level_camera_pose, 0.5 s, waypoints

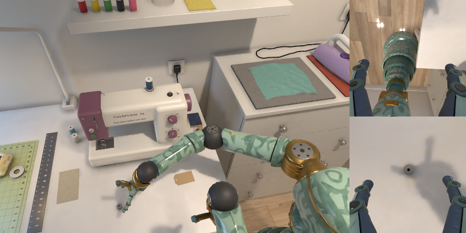R -177 848 393, -54 84 -10, -18 0 98, 81, tips 0 -46 97, 0 45 97. L 109 700 247, 0 100 0, -19 0 98, 83, tips 0 50 96, 0 -49 97. Camera 922, 0 73 68, 100 0 0
R456712348446584490482500598081t500500500i500500500 L527675312500600500481500598083t500500500i500500500

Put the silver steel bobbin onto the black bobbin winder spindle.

R453718348446584490482500598044t500516499i500477499
